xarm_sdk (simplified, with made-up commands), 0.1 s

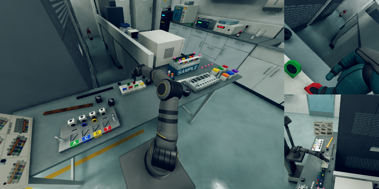R 656 -122 68, 14 0 -99, 99 -3 14, 7, tips 13 26 104, 13 53 105, 5 37 62. Base. Camera 12 122 583, 62 -31 -72, -45 -89 0
arm.set_servo_cartesian([656.3, -122.3, 67.6, 172.0, -0.1, 88.3])
arm.set_gripper_position(70)
arm.move_thumb(12.5, 25.6, 104.1)
arm.move_index(13.0, 53.3, 105.0)
arm.move_middle(5.4, 36.5, 62.2)
base.move(0.0, 0.0, 0.0)

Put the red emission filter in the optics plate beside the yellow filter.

arm.set_servo_cartesian([656.4, -122.4, 51.4, 172.0, -0.1, 88.6])
arm.set_gripper_position(14)
arm.move_thumb(12.5, 29.0, 104.1)
arm.move_index(13.0, 49.7, 105.0)
arm.move_middle(5.4, 36.5, 61.7)
base.move(0.0, -0.2, 0.0)
